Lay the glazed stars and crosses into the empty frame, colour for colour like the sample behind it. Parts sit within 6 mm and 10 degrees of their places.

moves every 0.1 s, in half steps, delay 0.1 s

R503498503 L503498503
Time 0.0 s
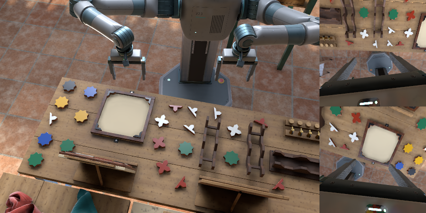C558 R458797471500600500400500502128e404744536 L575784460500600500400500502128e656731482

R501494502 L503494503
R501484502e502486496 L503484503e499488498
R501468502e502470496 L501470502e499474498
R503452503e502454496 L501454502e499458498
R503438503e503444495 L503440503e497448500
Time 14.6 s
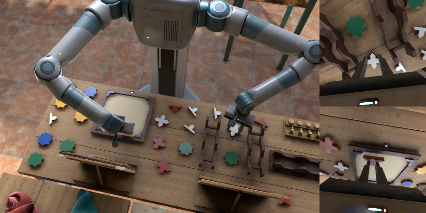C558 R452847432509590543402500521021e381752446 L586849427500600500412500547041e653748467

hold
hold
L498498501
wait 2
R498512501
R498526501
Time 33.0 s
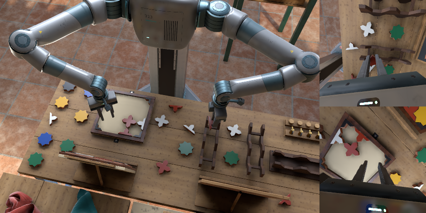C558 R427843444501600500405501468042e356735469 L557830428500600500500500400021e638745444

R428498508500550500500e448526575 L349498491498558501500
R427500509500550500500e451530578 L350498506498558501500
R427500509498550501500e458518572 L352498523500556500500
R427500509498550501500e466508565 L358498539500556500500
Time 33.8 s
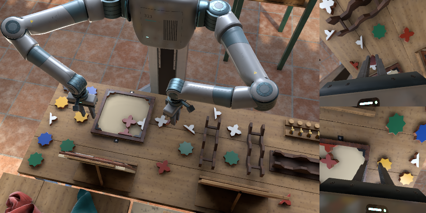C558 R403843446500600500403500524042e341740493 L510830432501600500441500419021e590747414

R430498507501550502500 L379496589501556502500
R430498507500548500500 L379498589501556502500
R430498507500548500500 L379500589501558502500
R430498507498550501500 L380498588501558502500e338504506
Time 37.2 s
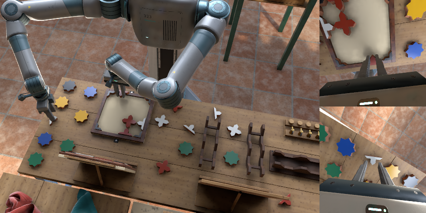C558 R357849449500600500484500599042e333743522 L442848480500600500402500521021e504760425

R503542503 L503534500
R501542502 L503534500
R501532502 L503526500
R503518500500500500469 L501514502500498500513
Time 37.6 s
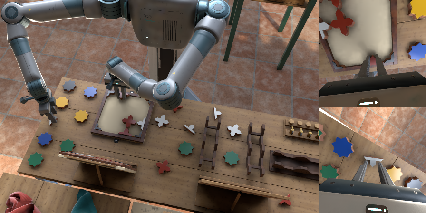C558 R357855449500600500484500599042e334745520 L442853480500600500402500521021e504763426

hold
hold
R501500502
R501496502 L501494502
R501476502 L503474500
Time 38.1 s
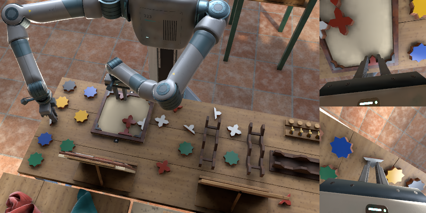C558 R357857449500600500484500599021e334745519 L442854480500600500402500520034e504765426

R507450502500496500500 L506450498
R530426495500482500500 L524436485500502500500
R560420491500464500500 L547438468500504500500
R594438484500452500500e505480459 L569454452500506500500
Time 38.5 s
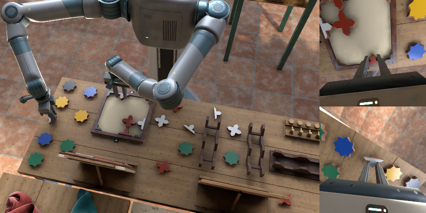C558 R358851449500600500482500598021e333744521 L443849479500600500402500520034e505761425

R615462479500444500500e510484434 L583472440500506500508
R628482475500442500500e520486412 L589488432
R631494476500442500500 L592496433499506498500
R634496476500444500500 L592498433
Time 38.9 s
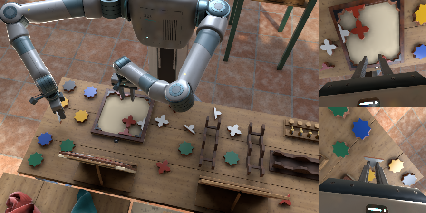C558 R374843446500600500455500589021e335741513 L454843470499600500403499523042e518755417

R635498477500444500500 L591498434499506498500
R635498477500444500500e544498385 L591498434
R635498477502444499500e551496381 L591498434500506500500
R634496476500444497500e561494380 L592498433
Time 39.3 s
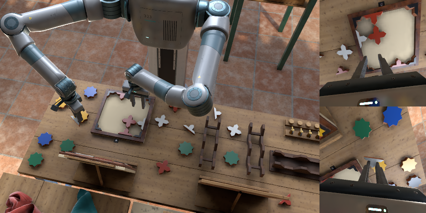C558 R395843442499600500429500571021e340741496 L469843459500600500403500526042e535752412

R634498476499444498500 L592500433500506500500
R631500476499444498500 L592502433
R625502478500446500500 L589506435500506500500
R608508482500452500500 L577516446
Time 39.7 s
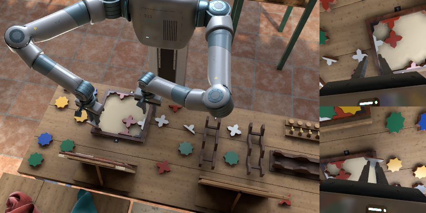C558 R416843437500600500411500545021e350740477 L483843448500600500404500529042e554749409

R588516486500462500500 L560528457
R556520492499474498500 L538530473499502498500
R529520497 L520526486
hold
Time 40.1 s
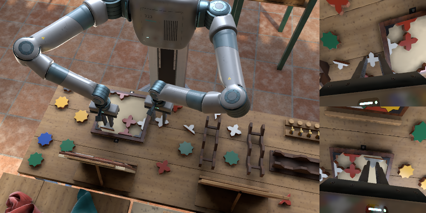C558 R432846434499600500403499523021e360742463 L494846440500600500405499530042e567750409

R501506502
L500502503500500500500
L503500503
hold
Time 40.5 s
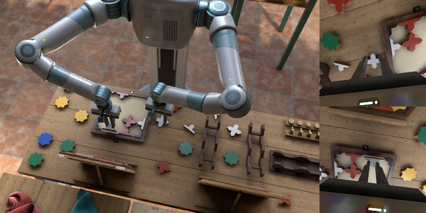C558 R433848434500600500402500521021e361744463 L495848439500600500405500531042e568751409

hold
L501498502
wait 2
R501512502e505500493 L501514502
R501524502e508512491 L500528500e494520502
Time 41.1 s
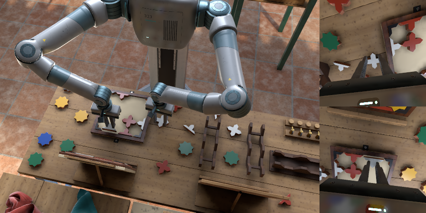C558 R433848434500600500402500521021e361744463 L495849439500600500405500531042e568751409

R501536502 L501542502e494526502
R503534500 L500542500e493526504
R501526502 L501534502
R501514502500500500513 L503520503500500500469
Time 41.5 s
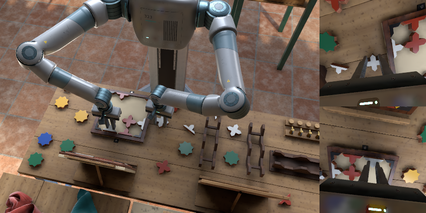C558 R433852434500600500402500521021e362746462 L495854439500600500405500531042e567754410

L501508502
hold
hold
hold
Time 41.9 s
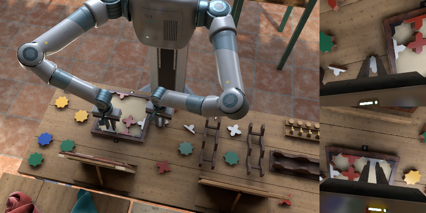C558 R433854434500600500402500521021e363747461 L495856439500600500405500531021e567756410

hold
R501494502 L501498502
R501472502 L501478502
R496448501 L500454503
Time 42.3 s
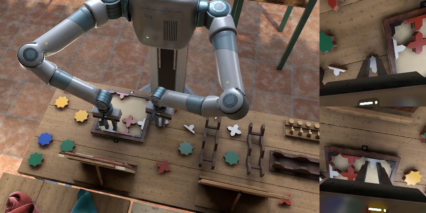C558 R433854434500600500402500521034e363747461 L495856439500600500405500531021e567756410

R471426506 L485432510500498500500
R439416512 L469428519500496500500
R406426519 L446442530500494500500
R383440520500500500540e428456600 L429460534500494500500
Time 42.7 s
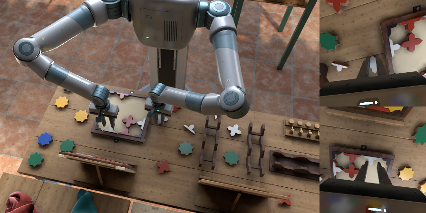C558 R429845435500600500402500521034e358741466 L493848440500600500405500530021e565751409

R372454522500500500540 L419480540500494500500
R369460522500500500540 L414490541500494500500
R369462522501500502512 L415496542500494500500
R369462522 L415498542500494503500
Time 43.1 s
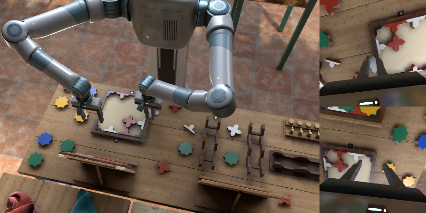C558 R409836438501600500402501521082e346735484 L481844446501600500404501527021e552750409

R373464520 L415500542500494503500
R378464519 L417502541500494503500
R395470518 L423508536500494500500e416514518
R414474515e481498568 L433514533500494500500
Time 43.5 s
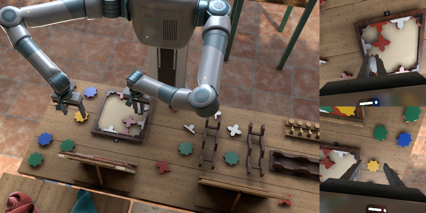C558 R389831441501600500402501520084e338734503 L467844452500600500403500523021e537753411

R441482511e489496543 L457520523
R463486505 L479520512
R483490504
hold
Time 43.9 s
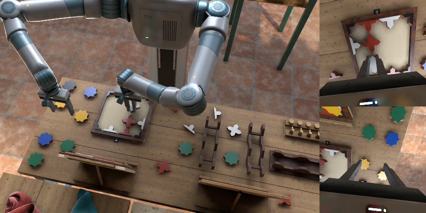C558 R376828443501600500402501520084e335734512 L458847457501600500402501521021e527756414

L501500502
hold
hold
hold
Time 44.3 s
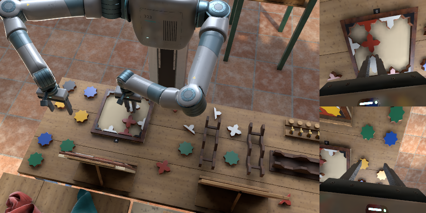C558 R375827443500600500402500520084e335734513 L458848456500600500402500521021e527756414

hold
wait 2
L503510500
L503522500
L503532500
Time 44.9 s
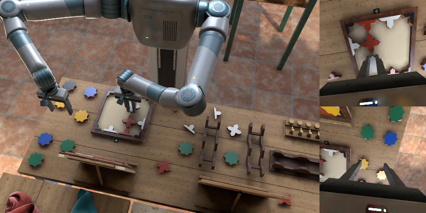C558 R375827443500600500402500520084e335734513 L458848456500600500402500521021e527756414

L503534503
L501526502
L501514502498500501513
hold
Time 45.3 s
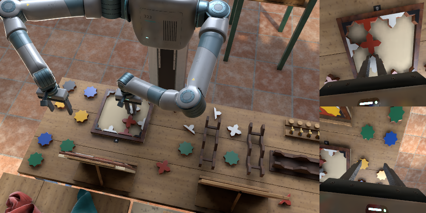C558 R375827443500600500402500520084e335734513 L458853456500600500402500521021e527760415

hold
hold
L501494502
L503474500
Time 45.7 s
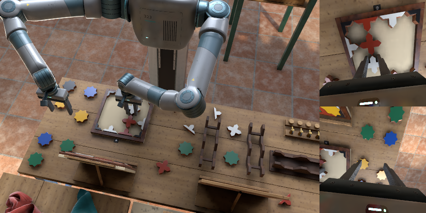C558 R375827443500600500402500520084e335734513 L458854456500600500402500521034e527761415

L507448499
L533428493
L564420486500500500540
L597430476502500499540
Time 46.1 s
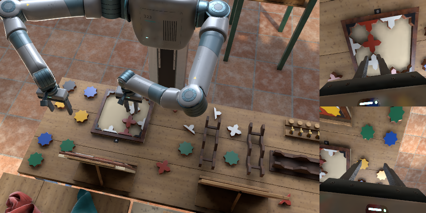C558 R375827443500600500402500520084e335734513 L460846456500600499402500521034e528756414

L616442470502500499540
L626456467502500499517e627454480
L629462467e635456486
L629462467
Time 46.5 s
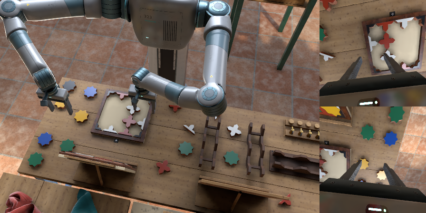C558 R375827443500600500402500520084e335734513 L478837451500600500402500521084e545748409

L629464467
L626464467
L620466469
L606470474
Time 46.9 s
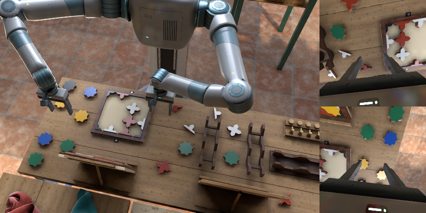C558 R375827443500600500402500520084e335734513 L498832445500600500402500521084e568742409

R501498502 L587474479e597470522
L564482486
L541486489
L523494496
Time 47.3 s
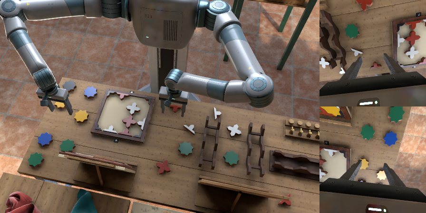C558 R375827443500600500402500520084e335734513 L511828441500600500402500521084e586737412

hold
hold
hold
hold
B500504500
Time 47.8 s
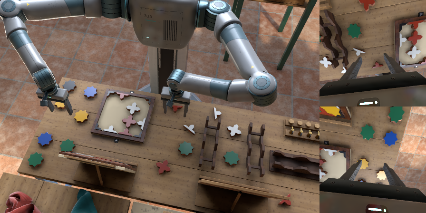C558 R375827443500600500402500521084e335734513 L513827441500600500402500521084e589736413

B500517500
B500533500
B500544500
B499546500
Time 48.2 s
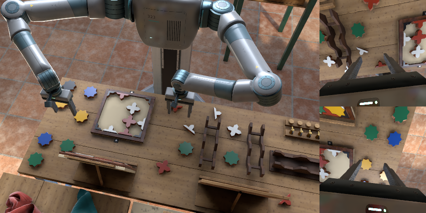C558 R383828442501600500402501521084e341734512 L520827439501600500402501521084e596736412

B499538500
B500522500
hold
hold
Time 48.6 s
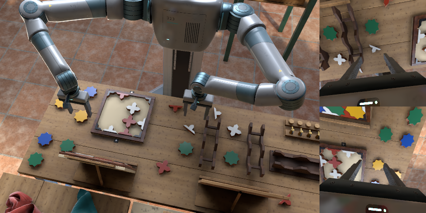C558 R399826439499600500402499520084e357734510 L537827437499600500402499521084e611736410

hold
hold
hold
hold
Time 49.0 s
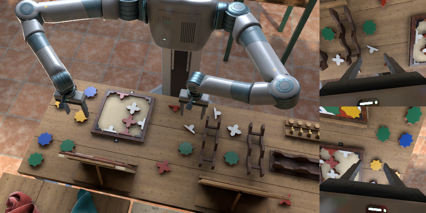C558 R396827440500600500402500521084e356734510 L533827437501600500402501521084e610736410

hold
hold
hold
hold
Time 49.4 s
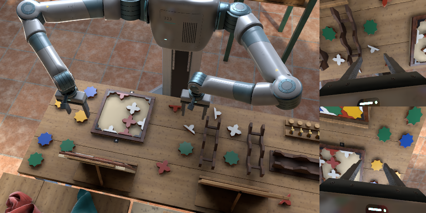C558 R396827439500600500402500520084e356734510 L534827437500600500402500521084e611736410

hold
R504498502 L507500499500500500460
R501502504 L522500486500496500460
R498508510500498500500 L544502471500492500463
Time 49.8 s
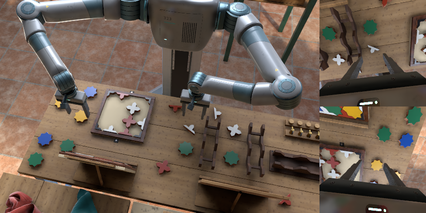C558 R396827439500600500402500520084e356734510 L535827437500600500402500521063e611736410

R498512513 L572504449500486500500
R497514515 L596506434498480501500
R499514514500498500500 L613506423498478501500e629496564
R497514515 L619506418498476501500e627494570
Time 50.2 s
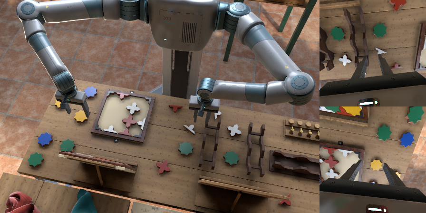C558 R396829441500600501402500520084e356735511 L545828429500600500401500513042e623736414

R496514514500496500500 L622506415500476500500
R496514514 L621508417500476500500
R496514514 L622508415500476500500
R497514515498498501500 L622508415499476498500
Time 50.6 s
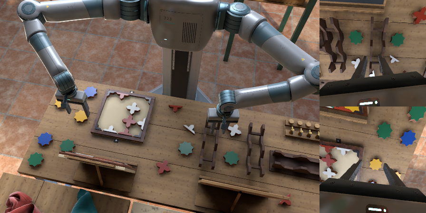C558 R395832443500600501402500518084e356736513 L565829415499600501400499500042e643736426

R497516515 L622506415499476498500e566502560
R496516514498496501500 L621506417499476498500e555500553
R496516514e496514508 L621506417499476498500e543500545
R496514514500496500500e499516508 L621508417499476498500e539504540
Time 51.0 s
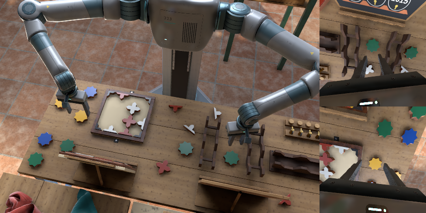C558 R394835445500600500401500517084e355737514 L584831401499600501401500486042e655737437

R496514514 L621508417499478498500e530508532
R496514514 L621508417499476498500e519506523
R496516514500498500500 L619506415499476498500
R496516514 L621506414499476498500
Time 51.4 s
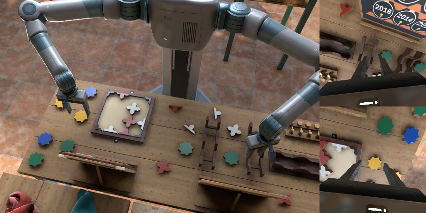C558 R394837447500600500401500515084e355739516 L603832387500600501404500473042e661738443

R493514514500498500500 L621506414499476498500
R496514514500498500500 L619506415497476500500
R496516514500496500500 L617510412497476500500
R496516514 L613512407499476498500e470512465
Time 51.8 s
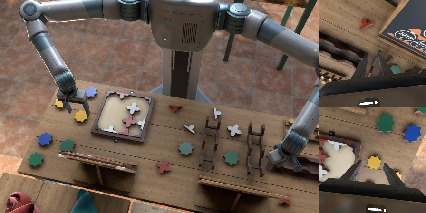C558 R393840449500600500401500514084e355741518 L622834373499600501408500461042e662739444

R496518514 L601518399499476498500
R495516512500498500500 L586524391499478498500
R495518512 L554536387497478497500
R495518512500496500500 L522544390497480497500
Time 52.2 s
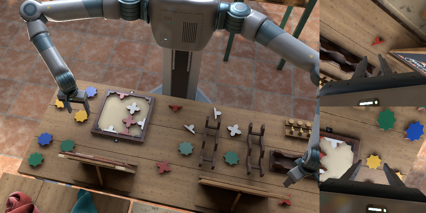C558 R392843451500600500401500512084e354742519 L639837357499600501414500449042e656742438

R496518511 L499552412497482497500
R498518510 L490556438497486497500
R498518507 L492548465497490500500
R500516506 L494536484
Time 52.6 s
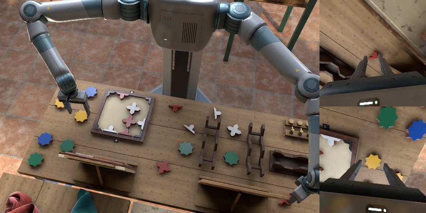C558 R391846452500600500401500511084e354742520 L640845343500600501419500441042e641750425

R501512504
L497508500499500498500
hold
hold
